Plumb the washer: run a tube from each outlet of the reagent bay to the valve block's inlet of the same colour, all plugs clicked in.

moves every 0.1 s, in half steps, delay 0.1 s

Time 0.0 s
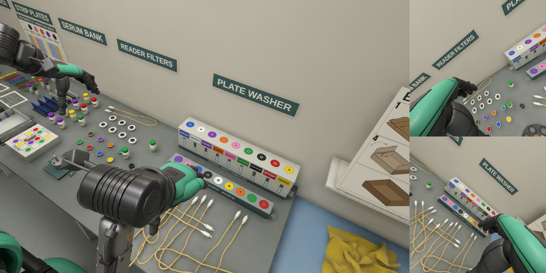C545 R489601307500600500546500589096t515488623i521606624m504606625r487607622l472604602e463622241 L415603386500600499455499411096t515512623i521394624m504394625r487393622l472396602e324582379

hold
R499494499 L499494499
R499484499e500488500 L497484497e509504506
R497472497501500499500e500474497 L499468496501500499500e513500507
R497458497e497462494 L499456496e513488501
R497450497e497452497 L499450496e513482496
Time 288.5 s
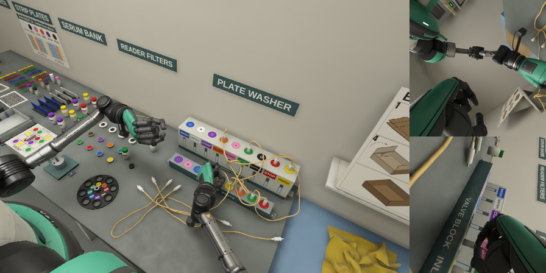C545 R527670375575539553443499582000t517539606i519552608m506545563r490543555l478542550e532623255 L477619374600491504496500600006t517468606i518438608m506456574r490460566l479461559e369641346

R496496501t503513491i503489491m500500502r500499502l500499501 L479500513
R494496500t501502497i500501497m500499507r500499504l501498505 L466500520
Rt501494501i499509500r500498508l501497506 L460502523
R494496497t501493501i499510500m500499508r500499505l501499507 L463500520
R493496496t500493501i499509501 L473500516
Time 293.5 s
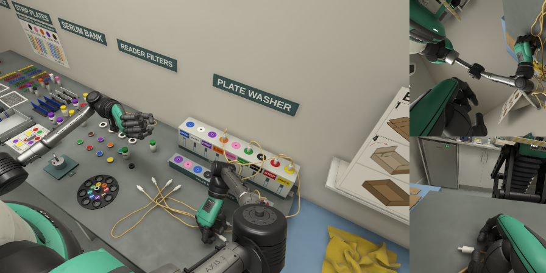C545 R523686324532588466426501433006t518532606i518562608m507544574r490540566l479539560e529602291 L467619380600491504496500600006t517468606i518438608m506456574r490460566l479461559e364640346

R500514497
R501514499
R501514499
R501498499l500500499
R501498499t498500501
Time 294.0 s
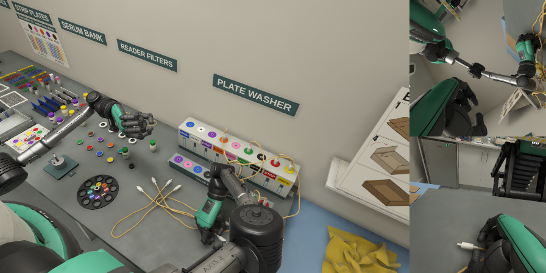C545 R522688324532589466426501433005t519532606i518562607m507544574r490540566l479539560e528603291 L467619380600491504496500600006t517468606i518438608m506456574r490460566l479461559e364640346

hold
Rl501500500
hold
hold
hold
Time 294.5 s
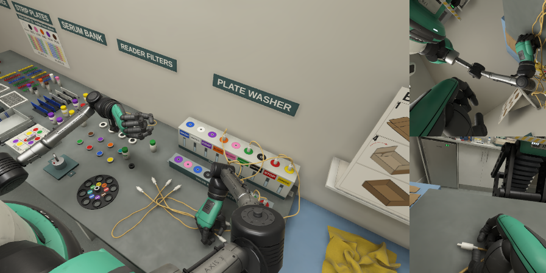C545 R522687324532589466426501433006t517532607i518562608m507544574r490540566l479539559e528603291 L467619380600491504496500600006t517468606i518438608m506456574r490460566l479461559e364640346

hold
Rt500503499i500498500
R501502499t500505499i500495500
R503502497
Rt500503500i501495500
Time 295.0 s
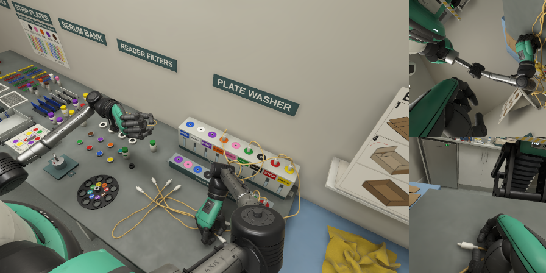C545 R522688324532589466426501433003t518534606i518560608m507544574r490540566l479539559e528603291 L467619380600491504496500600006t517468606i518438608m506456574r490460566l479461559e364640346

R503500497i501495500
R501500499499500499500t500502500i501495500
Ri500495500
Rt500500499i500499499
Rt500503498i501496498m500500499r500500499l500500499
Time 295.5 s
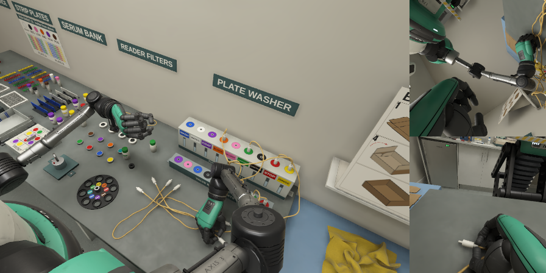C545 R523687324532588466426501433000t518536607i519553608m507544574r490540566l479539559e529603291 L467619380600491504496500600006t517468606i518438608m506456574r490460566l479461559e364640346

Rt500506497i501494497m500500497r500500497l500500497
Rt500507497i501493497
Rm500500497r500500497
Rm500500497r500500497l501500498
Ri501494496m500500497l501501498
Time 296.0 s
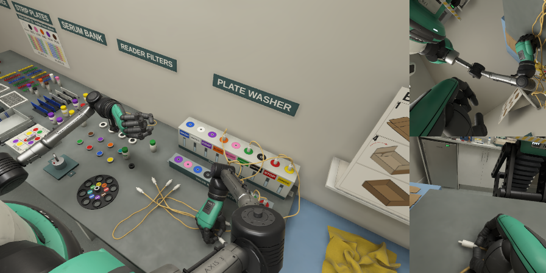C545 R523688324532588466426501433000t518536606i519552608m507544571r490540563l479539557e529603291 L467619380600491504496500600006t517468606i518438608m506456574r490460566l479461559e364640346

R501496499t501512494i502490494m500500497r500500497l500500498
R501488499501500501500t502518490i503485489m500500497l500500498
R497474497506502506500t503520488i504483487m500500497r500501497l500500498
R490456490510504510500m500500497l500501498
R479440476514510514500i504482487m500500497
